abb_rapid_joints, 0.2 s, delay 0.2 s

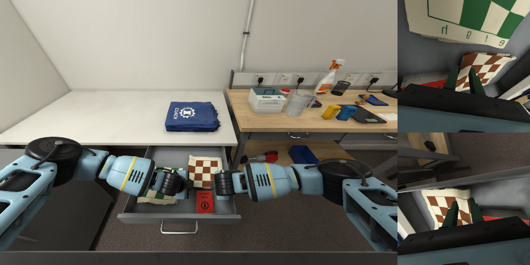R joints 81 26 -105 105 35 -75 3, 444 -100 794, 42 -5 -91, -91 -1 -42, 26. L joints 92 23 -122 103 34 -45 17, 448 43 790, 39 -29 -87, 91 -1 42, 25. Torso joints 486. Base. Head 0 42. Camera 138 0 1415, 74 0 -67, 0 -100 0
T_ROB_R: MoveAbsJ [80.8,26.4,-105.3,104.5,35.3,-74.9,3.2], vmax, fine, tool0;
T_ROB_R: g_MoveTo 26.2;
T_ROB_L: MoveAbsJ [92.4,23.1,-121.5,102.6,33.8,-44.6,16.7], vmax, fine, tool0;
T_ROB_L: g_MoveTo 25.4;
Set_torso [485.6];
Set_base [0.0,0.0,0.0];
Set_head [0.0,41.9];

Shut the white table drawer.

T_ROB_R: MoveAbsJ [84.7,28.5,-102.8,107.3,48.2,-76.9,-1.9], vmax, fine, tool0;
T_ROB_L: MoveAbsJ [99.6,24.0,-123.3,105.5,50.8,-41.5,9.8], vmax, fine, tool0;
Set_base [0.1,0.1,0.0];
Set_head [-0.1,41.9];
